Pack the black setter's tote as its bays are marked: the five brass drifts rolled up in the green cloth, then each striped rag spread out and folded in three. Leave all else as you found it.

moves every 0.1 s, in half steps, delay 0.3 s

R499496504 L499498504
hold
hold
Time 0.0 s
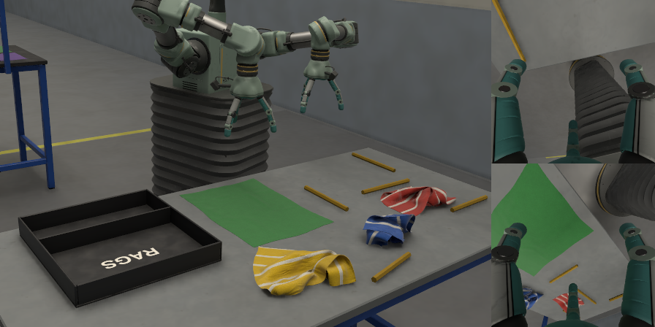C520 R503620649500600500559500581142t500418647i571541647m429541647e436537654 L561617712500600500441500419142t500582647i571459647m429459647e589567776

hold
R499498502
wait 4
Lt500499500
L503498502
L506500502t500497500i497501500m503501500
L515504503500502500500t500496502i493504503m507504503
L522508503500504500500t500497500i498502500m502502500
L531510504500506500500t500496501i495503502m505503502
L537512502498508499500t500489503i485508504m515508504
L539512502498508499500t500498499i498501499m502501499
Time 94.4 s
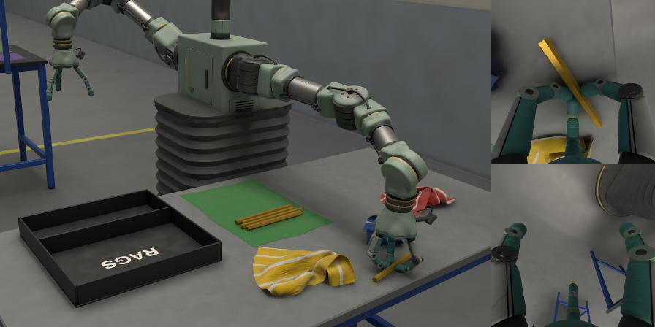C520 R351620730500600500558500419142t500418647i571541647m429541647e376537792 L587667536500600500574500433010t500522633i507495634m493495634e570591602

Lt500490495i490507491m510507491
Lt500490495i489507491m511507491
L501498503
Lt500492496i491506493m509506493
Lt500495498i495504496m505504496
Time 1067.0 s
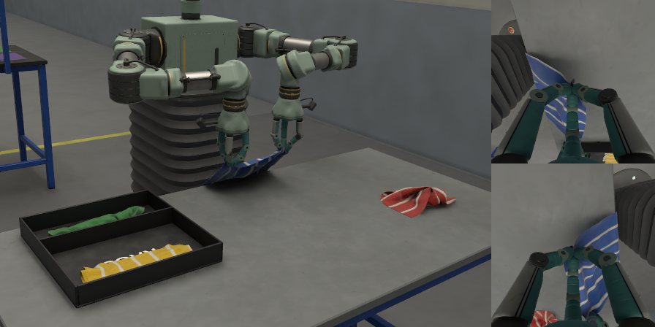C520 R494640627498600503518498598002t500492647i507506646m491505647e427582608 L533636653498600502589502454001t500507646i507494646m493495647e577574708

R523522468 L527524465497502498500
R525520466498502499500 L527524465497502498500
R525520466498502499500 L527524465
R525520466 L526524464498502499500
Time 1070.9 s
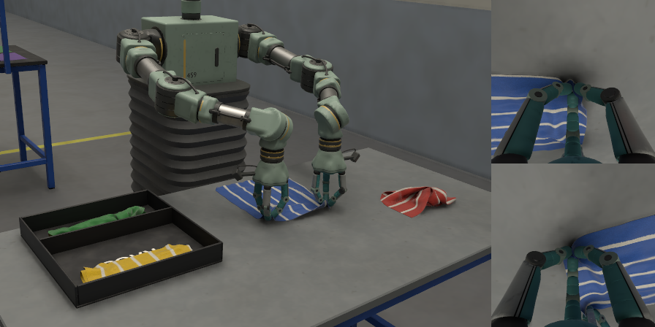C520 R520662591500600500524500597007t500488646i510506646m490505646e454591618 L561661615503600496585495448007t500512646i510494646m491494646e555588688

Rt500498500i502501500m497501500 L501496506t500503500i503498500m498498500
R496494502i502501500m498501500 Lm498499500
Lt500501500
Rt500498500i503502500m498502500 Lt500502500i502499500m497499500
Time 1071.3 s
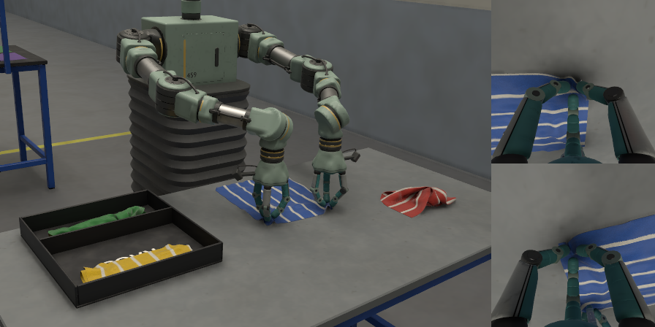C520 R520661591500600500524500597013t500485646i513507647m488507646e454591618 L561661615503600496585495448014t500515647i513493647m487493647e555588688

Rt500497500m498502500 Lt500502500i502499500m498499500
Rm498501500 Li502499500
Lm499499500
Rt500497500i502501500m497501500 Lt500502500i502499500m498499500
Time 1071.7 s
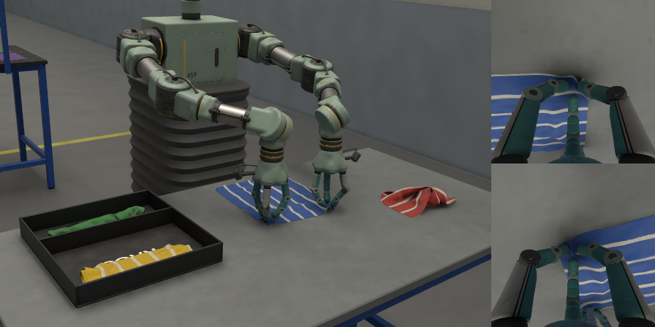C520 R520661591500600500524500597018t500483646i515509647m485509646e454591618 L562661615503600496585495448019t500518647i515492647m485492646e555588688

R496496502i502501500 L499498504t500503500i502499500m498498500
L501496506i502499500
Lt500501500m499499500
Rt500498500i502501500m498501500 Lt500502500i502499500m498499500
R499496502i502501500 Li502499500m498499500
Li502499500
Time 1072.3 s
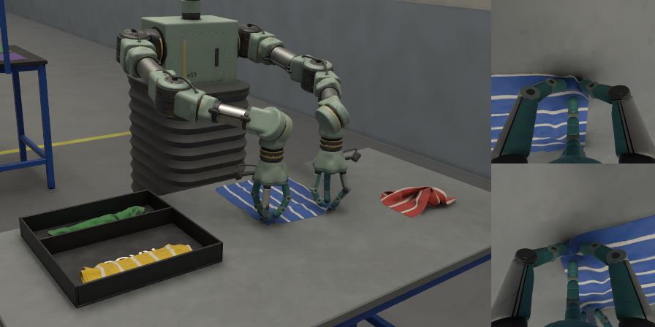C520 R519661591500600500524500597026t500479646i518510647m482510646e454591618 L562661615503600496585495448025t500521647i518490647m482490646e555588688

Rm499501500
Rt500498500i503502500m497502500 Lt500502500i502499500m498499500
R496496502 L499498504t500503500i502499500m497499500
Rt500498500i502501500m498501500 Li502499500m498499500
L499496504t500501500
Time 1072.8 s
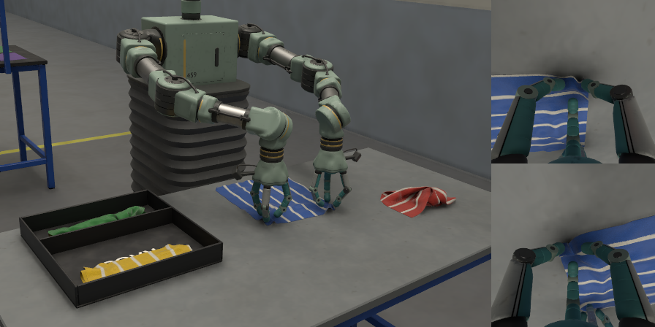C520 R519661591500600500524500597030t500477646i520511647m480511646e454591618 L562661616503600496585495448030t500523647i520489647m480488647e556588688

Rt500498500i502501500m498501500 L498496506t500502500i502499500m498499500
R496492502t500498500 L498492506i502499500
R496486502m499501500 L501486506501500503500
R494468501 L503468507
R494448501500498500500t500499500m499500500 L503448509t500501500i501499500m499499500
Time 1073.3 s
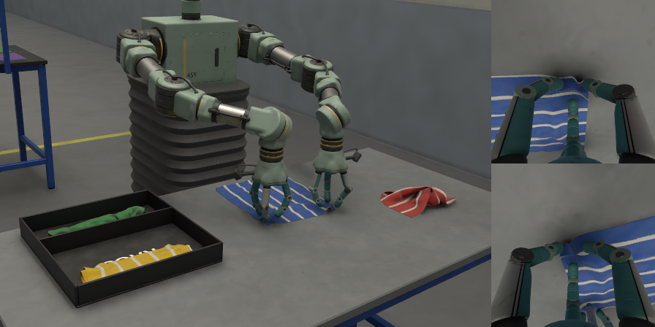C520 R519661591500600500524500597036t500474646i522513647m477513646e454591618 L562661616503600496585495448035t500526647i522487647m478487647e556588688

R487440508500496500500 L500440519502500501500
R478442519499494502500 L494444532503500502500
R467456533499492502500 L486456548503498502500
R459468545500490500500i499500500m501500500 L480468561t500499500
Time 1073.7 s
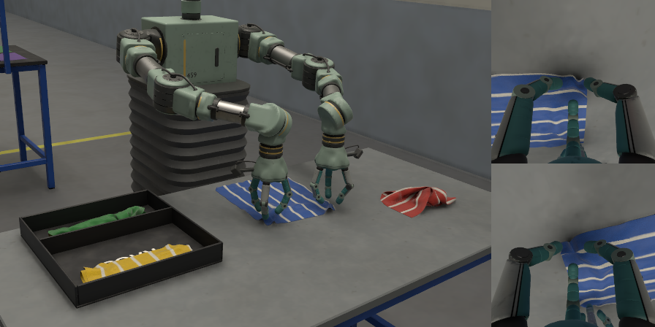C520 R519656590500600500523500597039t500472646i524514647m476514647e452587616 L563656616502600496585496447039t500528647i524486647m476486647e558584689

R453476553502488501500i500500499e448502481 L477476569502498501500i499500500
R451478557502488501500i500500499e447502482 L475480572502498501500m500501500
R451480557502488501500i501500500 L475480572
R451482557500488500500 L473480571503498502500
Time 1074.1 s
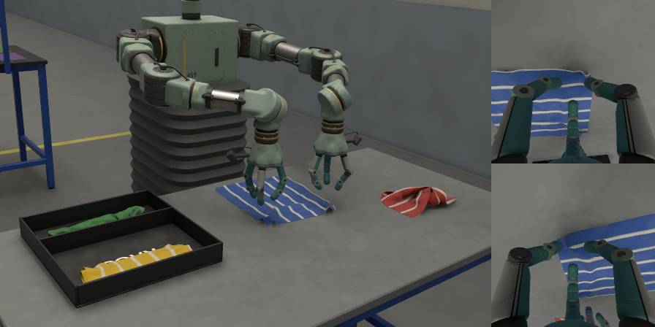C520 R515650594500600499519501598040t500472646i524514647m476514647e446584613 L561650622502600497585497448040t500528647i524486647m476486647e564580694

R452480555500488500500 L474480569e533502541
R452480555500488500500 L474482569e532502542
R452480555502488501500i499500500 L476482570502498501500
R452482555502488501500t500501500 L476482570502498501500i500501500m501500500
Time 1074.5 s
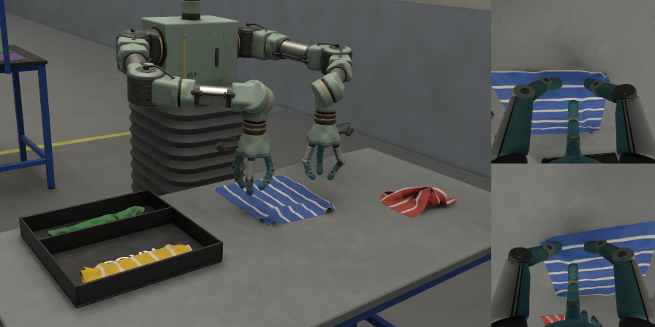C520 R507647603500600500513500599039t500472646i524514646m476514646e437584610 L557647633501600498586498449039t500527647i524486647m476487647e573578703

R455482552500488500500t500503499i496498498m504498498 L476482566
R459484545500490500500t500501500i499500500m501500500 L479484558502498501500
R467488536500492500500 L482488546
R478490526502494501500m498501501 L487490532
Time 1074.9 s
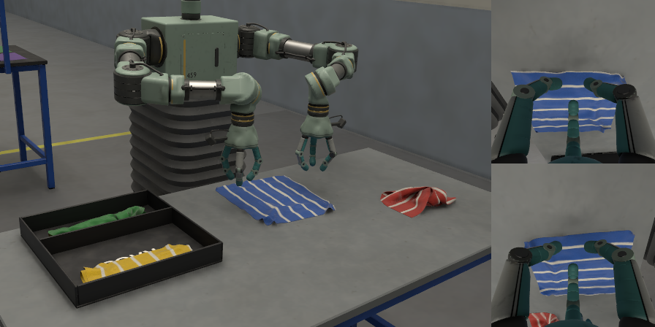C520 R499644612500600500506500600039t500472646i524514647m476514646e429583608 L553644644501600499586499450039t500527647i523486647m476487647e578578710

R487494516 L492494519502500501500
hold
R497498505
hold
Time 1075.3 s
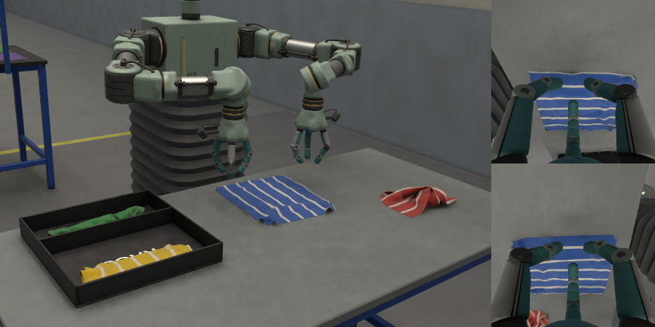C520 R493642618500600500500500600037t500473646i523514646m477513646e424582608 L550642652500600499587499450038t500527647i524487647m476487647e581577716

hold
L498496503
hold
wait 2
L499498502
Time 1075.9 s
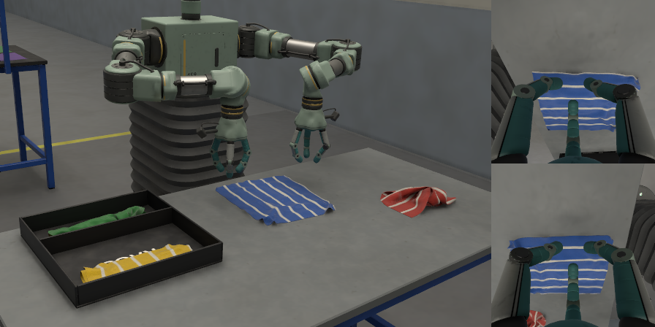C520 R493642619499600500500500600038t500473646i523514647m477514646e424582608 L550642653500600500587500450038t500527647i524487647m476487647e582577716

R500496500
L500498500
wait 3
R499502504 L496500502
R500506507 L493504503
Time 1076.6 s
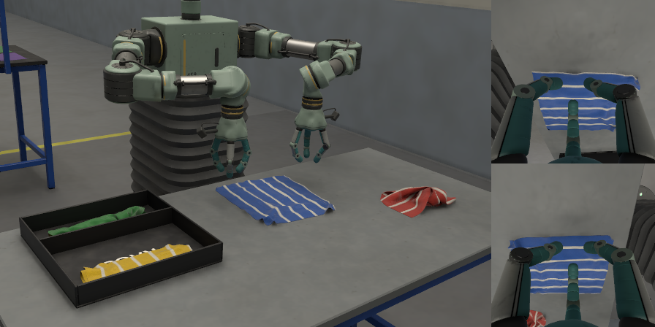C520 R493642619499600500500500600038t500473646i523514647m477514646e424582608 L550642653500600500587500450038t500527647i524487647m476487647e582577716

R502516511 L486514503500498500500
R505524515498498499500 L482524502
R506532520 L476532504
R508538524 L473538504500498500500
R507544526500498500500 L472542503
